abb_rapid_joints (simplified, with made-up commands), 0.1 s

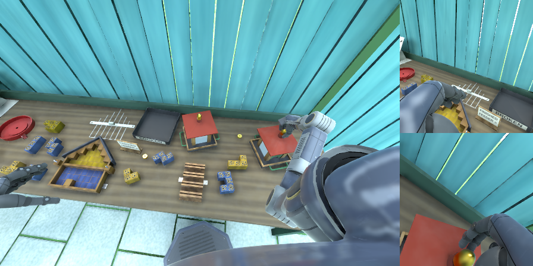R joints 64 22 -13 83 20 -70 -24, 412 -552 1021, 0 0 -100, 90 -44 0, 31, tips 15 24 124, 24 70 126, 7 70 126, -10 41 65, -22 40 58. L joints 83 11 -20 121 64 -100 2, 367 343 1207, 35 -59 -73, -92 -37 -14, 96, tips 15 12 123, 21 -106 124, 4 -106 125, -13 -107 122, -28 -104 102. Torso joints 800. Base. Head -18 54. Camera 101 -22 1652, 55 -18 -81, -30 -95 0
T_ROB_R: MoveAbsJ [63.5,22.0,-13.2,82.8,19.8,-70.3,-24.4], v10, fine, tool0;
T_ROB_R: g_MoveTo 30.9;
T_ROB_R: Set_thumb [14.7,24.0,124.1];
T_ROB_R: Set_index [23.8,69.7,125.5];
T_ROB_R: Set_middle [6.6,70.0,125.7];
T_ROB_R: Set_ring [-10.1,40.8,65.1];
T_ROB_R: Set_little [-21.6,39.8,58.2];
T_ROB_L: MoveAbsJ [83.3,10.7,-20.4,120.6,63.7,-99.7,1.8], v10, fine, tool0;
T_ROB_L: g_MoveTo 96.0;
T_ROB_L: Set_thumb [15.0,12.0,123.1];
T_ROB_L: Set_index [21.1,-105.6,124.2];
T_ROB_L: Set_middle [4.0,-106.2,125.3];
T_ROB_L: Set_ring [-12.6,-106.9,121.5];
T_ROB_L: Set_little [-28.2,-104.4,102.2];
Set_torso [800.5];
Set_base [0.0,0.0,0.0];
Set_head [-17.6,54.4];

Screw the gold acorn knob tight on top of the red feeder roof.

T_ROB_R: MoveAbsJ [67.7,29.6,-14.0,72.4,36.6,-78.9,-54.0], v500, fine, tool0;
T_ROB_R: g_MoveTo 30.8;
T_ROB_R: Set_thumb [14.9,24.0,124.1];
T_ROB_R: Set_index [23.8,69.4,125.5];
T_ROB_R: Set_middle [6.6,69.9,125.7];
T_ROB_R: Set_ring [-10.1,40.8,65.4];
T_ROB_R: Set_little [-21.2,39.3,59.1];
T_ROB_L: MoveAbsJ [83.2,10.7,-20.5,120.6,63.6,-99.7,1.8], v10, fine, tool0;
Set_base [0.0,-0.1,0.0];
Set_head [-17.5,54.4];
